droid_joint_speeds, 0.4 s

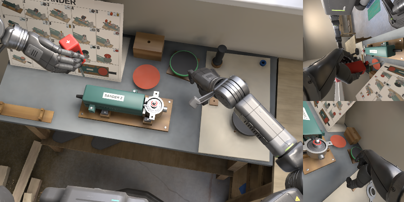R joints 84 52 -81 102 77 -56 20, 530 -174 98, -4 6 -100, 84 54 0, 38, tips 16 9 119, 16 80 110, 6 44 75, -10 41 66, -22 39 60. L joints 105 60 -84 89 143 -75 -121, 496 207 283, 53 -49 -69, 69 72 2, 36, tips 15 -22 124, 21 -72 126, 3 -72 125, -12 -71 121, -27 -88 110. Torso joints 256. Base. Camera 72 -94 1143, 36 5 -93, 16 -99 0

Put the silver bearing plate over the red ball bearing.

[-0.20, 0.04, 0.18, -0.81, 0.72, 0.04, -1.19, 0.68, -0.001, 0.009, -0.004, -0.001, -0.004, 0.000, 0.000, 0.000, 0.000, -0.002, 0.002, 0.002, 0.001, 0.000, 0.002, 0.00, 0.00, 0.00, 0.00, 0.00, 0.00, 0.00, 0.79, 0.000, 0.000, 0.000, 0.000, 0.000, 0.000, 0.000, 0.000, 0.000, 0.000, 0.000, 0.000, 0.000, 0.000, 0.000, 0.000, 0.000, 0.000, 0.000]
